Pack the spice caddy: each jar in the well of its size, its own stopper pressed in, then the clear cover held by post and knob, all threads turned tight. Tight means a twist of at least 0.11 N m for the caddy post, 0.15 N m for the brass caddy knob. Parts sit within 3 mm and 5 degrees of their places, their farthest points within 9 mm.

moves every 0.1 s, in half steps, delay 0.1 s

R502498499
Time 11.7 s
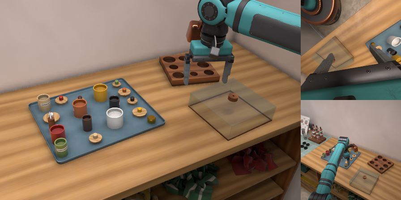C537 R546633453500600500401500488110

B501504500
B502514500
R501498497 B504529500
B506543500
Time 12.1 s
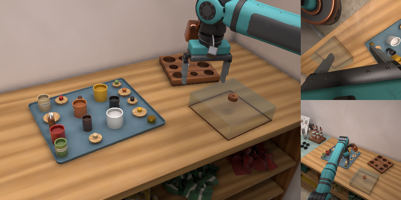C537 R541633453500600500401500488110

B508554500
B509561500
B509564500
B509563500
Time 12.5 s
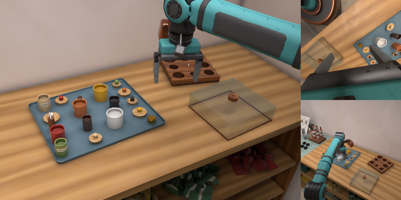C537 R520633454500600500401500488110

B509558500
B508549500
B506538500
B503524500
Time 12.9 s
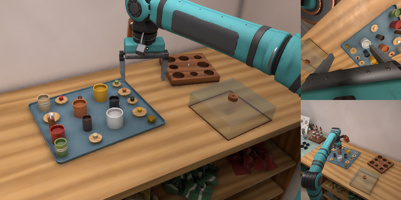C537 R497633455500600500401500488110

B501511500
hold
hold
hold
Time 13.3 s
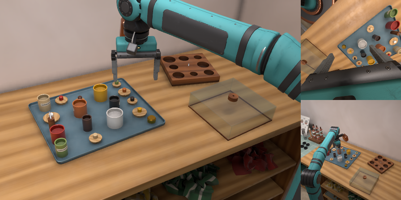C537 R493633454500600500401500488110

hold
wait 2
R502496499
R498484505
R490472516
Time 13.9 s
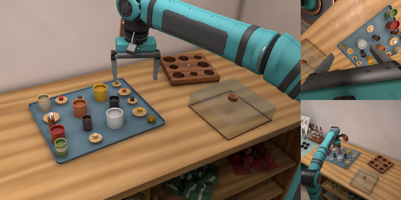C537 R493633455500600500401500488110

R470470544
R451474572500500500460
R435484597
R426490611
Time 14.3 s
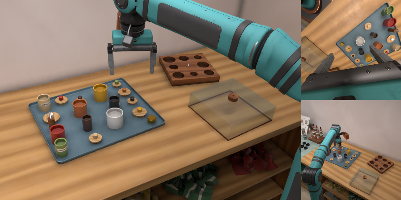C537 R489629460500600500401500488108

R421494615
R421500615
R423516614
R428534610
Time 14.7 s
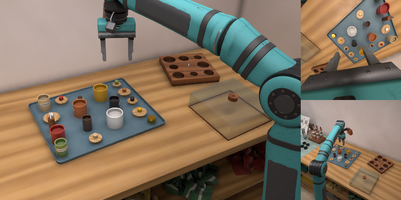C537 R476628478501600499401500488070

R434560600
R441582588
R453604571
R464620554
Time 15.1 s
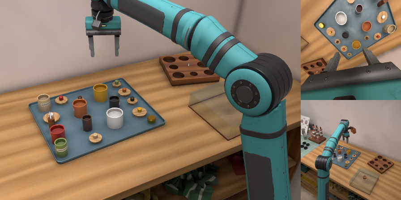C537 R464636495501600499401500488070

R476630537
R485630523
R493614513
R496592506
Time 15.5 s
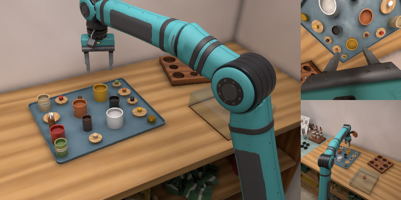C537 R459657503501600499401500488070

R501562502
R502538499
R502518499
hold
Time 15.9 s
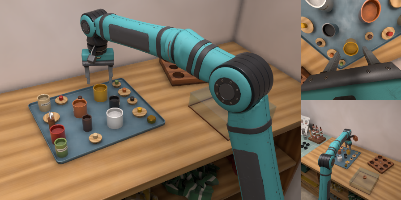C537 R459670504500600500401500488070

hold
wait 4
R503494496
R504492496
hold
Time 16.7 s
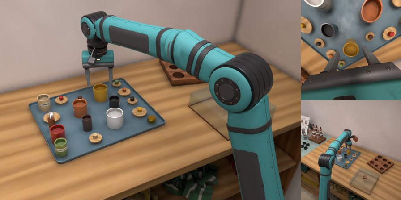C537 R458671504500600500401500488070

hold
hold
R502526504
R501552506
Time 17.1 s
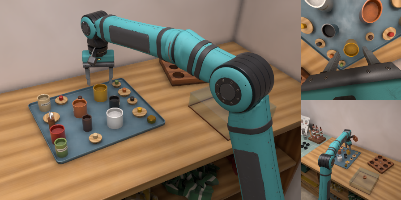C537 R459670504500600500401500488070

R502568508
R502560504
R502538499
hold
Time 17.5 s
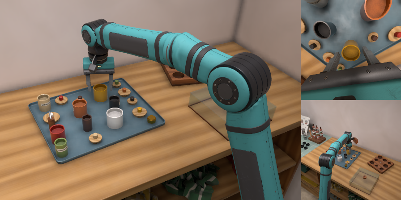C537 R459680505500600500401500488070

hold
R502498499501500502460
R502498499501500502460
R502498499500500500460
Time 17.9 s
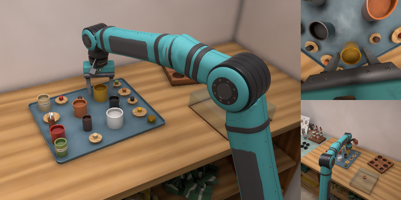C537 R459682505500600500401500488068

R504498498500500500490
R504494498500500500490
R504474500500500500490
R511452504
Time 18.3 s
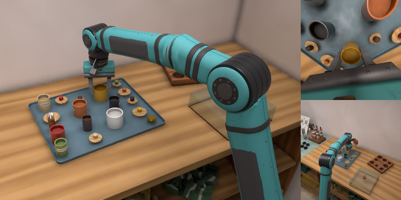C537 R459682505500600500401500488054

R532426515
R560416530500502500500
R590424547500504500500
R610442559500506500500
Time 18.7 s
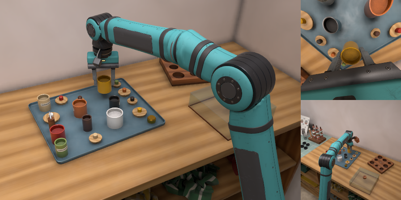C537 R464672508500600500401500488054

R622464564
R625478567502506499500
R628488568
R630492567502506499500
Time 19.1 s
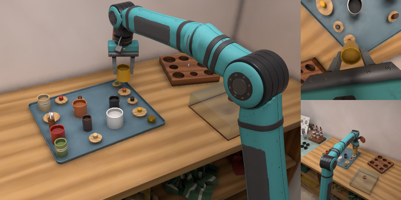C537 R483666518500600500400500491054

R630496567
R628496568500506500500
R628496568500506500500
R628496568
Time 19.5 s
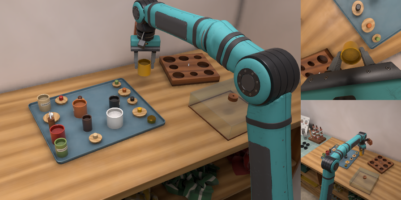C537 R503666529500600500400500494054

R628498568502506499500
R628498568
R628496568502506499500
R628496568
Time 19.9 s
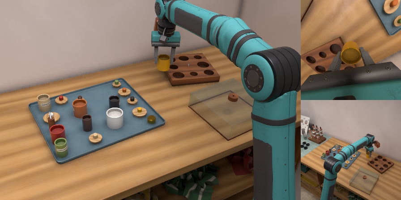C537 R526666542500600500400500498054

R630496567500506500500
R628496568
R628496568500506500500
R623498566
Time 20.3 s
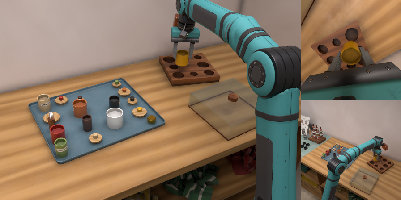C537 R543666552499600500400499500054

R613500560501504497500
R600502553501504497500
R581506542
R564508533
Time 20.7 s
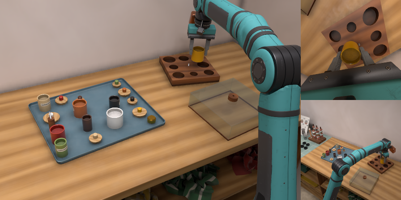C537 R561666562500600500400500503054

R542510521
R526510512
R512508505
hold
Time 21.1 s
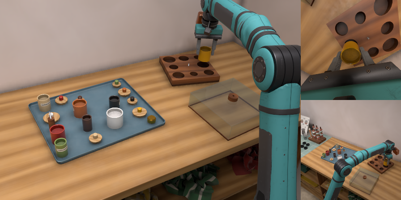C537 R568668566500600500400500503054

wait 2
R501496497
hold
R501506497
R499524498
R497540499
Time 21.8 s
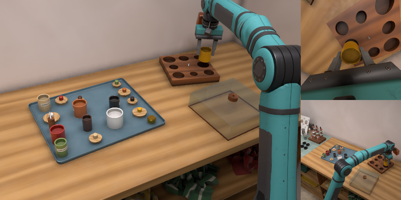C537 R569669566500600500400500503054

R497546499
R499544498
R499538498
R501530497
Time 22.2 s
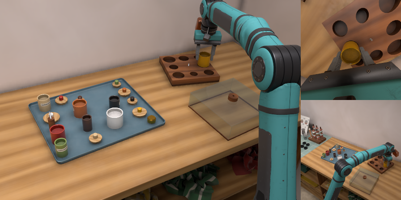C537 R568676566500600500400500503054

R499518498
R501506497
hold
hold
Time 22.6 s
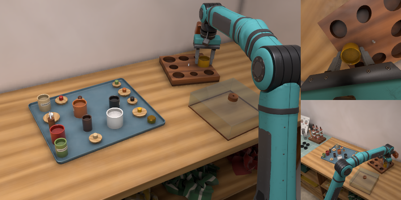C537 R568680566500600500400500503054

R501500497500500500510
hold
hold
hold
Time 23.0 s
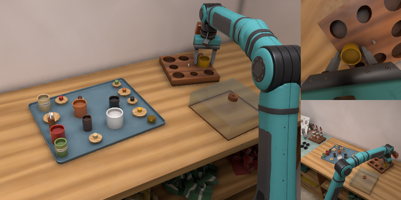C537 R568680566500600500400500503064

R499482498
R499460498
R499432498
R499414498
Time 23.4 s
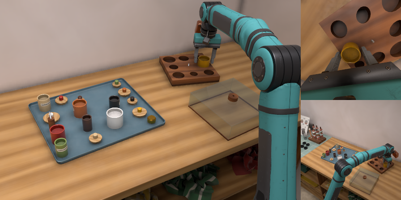C537 R568676566500600500400500503064

R486414485
R461434466
R432458440500500500492
R407476421
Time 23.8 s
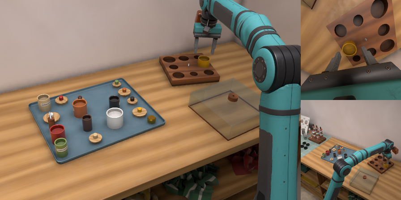C537 R565665563500600500400500503064

R394486408
R386492403
R384496402
R384498402
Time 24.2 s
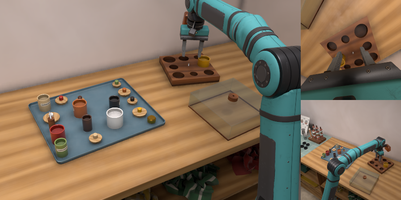C537 R546663547501600500400501503056

R385498403
R386496403
R386496403
R386496401
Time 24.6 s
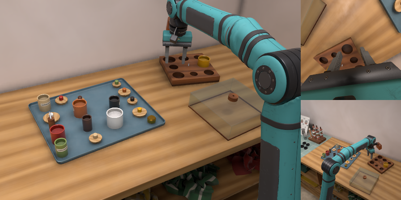C537 R527663532501600500400501503056

R386498401
R386498401
R386498403
R386496403
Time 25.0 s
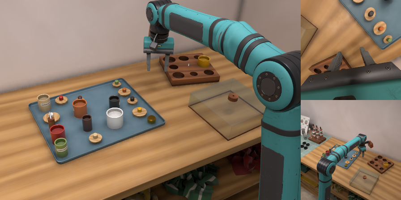C537 R509663516501600500400501503056

R386498403
R385498403
R386500403
R386506403
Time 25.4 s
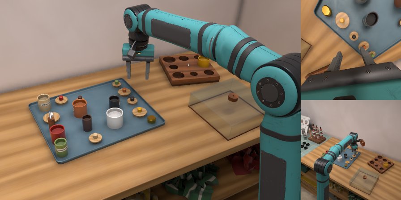C537 R490664501501600500400501503056

R398516412
R418528429
R446534451
R472532471
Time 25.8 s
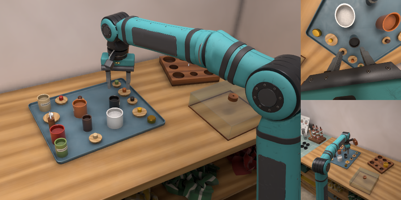C537 R475667489501600500400501503056

R489522487
hold
hold
hold
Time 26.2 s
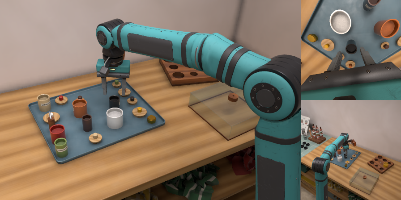C537 R474671487500600500400500503056

hold
R499524498
R499550498
R499566498
R501560497
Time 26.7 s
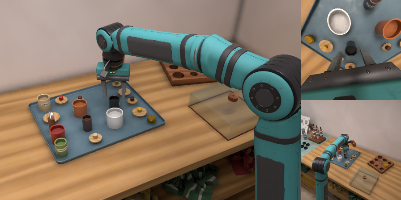C537 R473675487500600500400500503056

R501538497
hold
R502504499
R502498499501500502460
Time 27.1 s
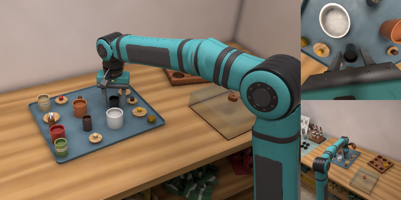C537 R473682487500600500400500503056

R502498499500500500460
R502496499500500500460
R504498498500500500461
R504492498
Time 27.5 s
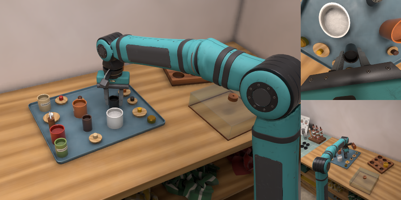C537 R473682487500600500400500503039

R506472499
R512446505
R537424524
R567416545
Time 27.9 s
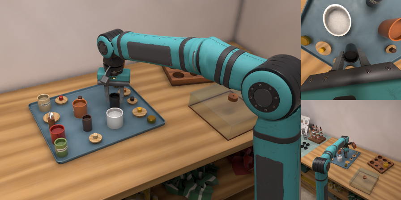C537 R475676488500600500400500503039

R595428564
R614448575
R622468582
R628484586
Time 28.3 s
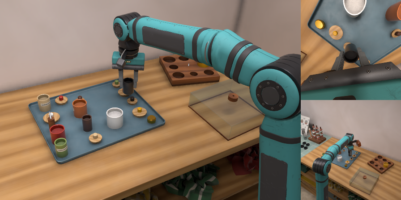C537 R488667498500600500400500503039

R629490588
R629496588
R629496588
R629498588
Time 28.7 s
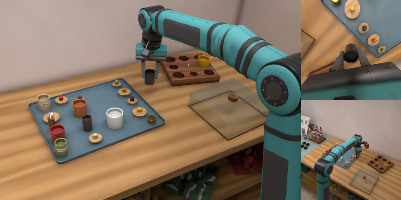C537 R511666514500600500400500503039

R629496588
R629498588
R629498588
R628498586
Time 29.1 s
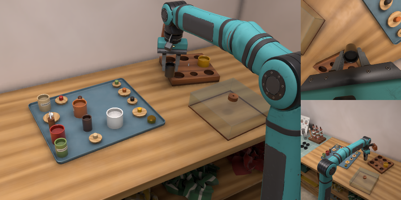C537 R529666527500600500400500503039

R618500580
R606502570
R587506557
R568510547
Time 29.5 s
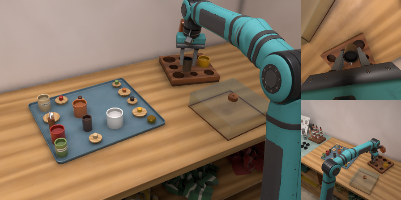C537 R547666540500600500400500503039

R547510530
R529510517
R514508506
R505504502
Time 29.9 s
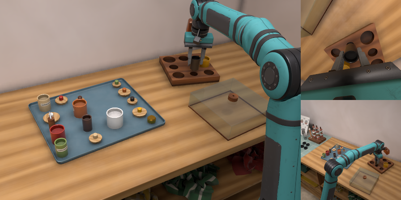C537 R555668545500600500400500503039

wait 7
R499498498
hold
hold
R489488505500508500500
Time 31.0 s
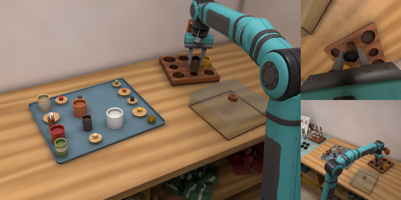C537 R555669545500600500400500503039

R476480514500516500500
R461478524500528500500
R450484530500536500500
R444490535500542500500
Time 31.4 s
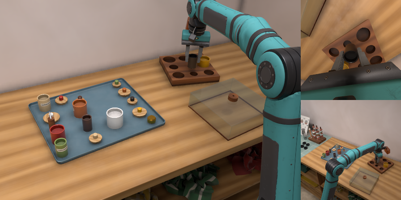C537 R551667548500600500401500513039

R442496536500544500500
R442498536500544500500
R444500535500542500500
R449504532501538502500
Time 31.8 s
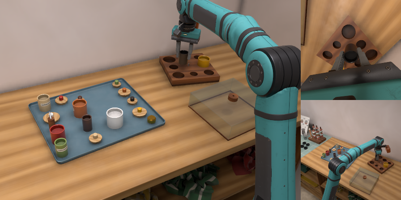C537 R541667554500600500407501536039

R457506526501532502500
R469508518501522502500
R482508509
R493506504
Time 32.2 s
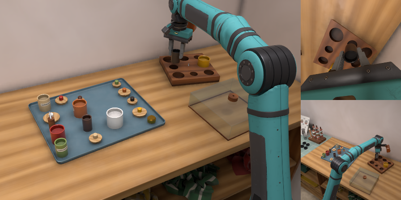C537 R534668558500600500414500552039

hold
hold
hold
R502516499
R504532498
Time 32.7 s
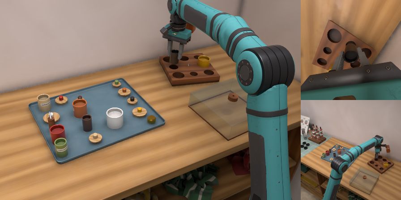C537 R534669558500600500415500552039

R504544498
R503544496
R501540497
R501536497
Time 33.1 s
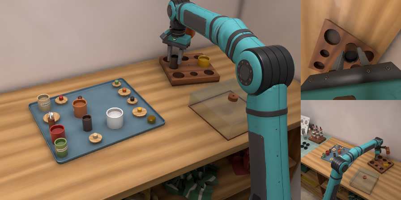C537 R534676558500600500415500552039

R501526497
R502512499
hold
hold
